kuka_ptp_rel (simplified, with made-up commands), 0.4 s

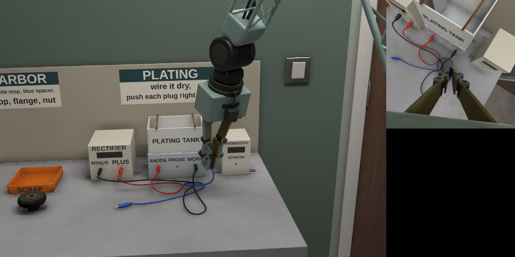R joints -3 21 126 -5 15 12, 706 30 98, 31 -1 -95, -7 -100 -2, 10. Torso joints 22. Base. Camera -244 693 584, 80 -51 -32, -55 -84 -2

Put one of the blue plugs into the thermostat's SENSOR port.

PTP_REL {A1 2.20, A2 -0.28, A3 2.58, A4 -17.93, A5 -0.27, A6 29.95}
GRIP(0.0)
